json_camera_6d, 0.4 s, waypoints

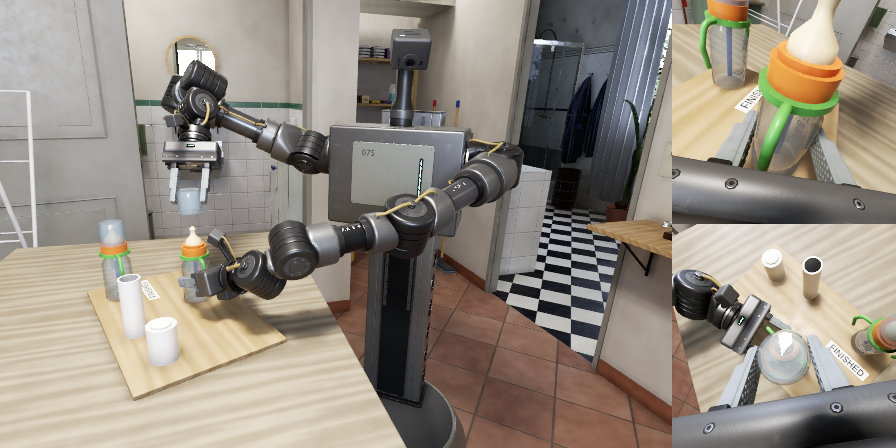R -303 -54 844, 2 95 -31, -100 0 -8, 48. L -296 112 871, -77 10 63, 60 -22 77, 53. Base. Camera 428, 2 -96 -29
{"right": {"position": [-0.303, -0.054, 0.844], "rotation": [0.072, -0.309, -0.948, -0.997, 0.001, -0.076], "gripper": 0.048}, "left": {"position": [-0.296, 0.112, 0.871], "rotation": [-0.215, -0.970, -0.115, 0.601, -0.224, 0.767], "gripper": 0.053}, "base": [0.000, 0.000, 0.000]}

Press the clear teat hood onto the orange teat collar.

{"right": {"position": [-0.294, -0.033, 0.825], "rotation": [0.070, -0.313, -0.947, -0.997, 0.000, -0.074], "gripper": 0.040}, "left": {"position": [-0.296, 0.112, 0.870], "rotation": [-0.217, -0.969, -0.117, 0.599, -0.227, 0.768], "gripper": 0.045}, "base": [0.000, 0.000, 0.000]}
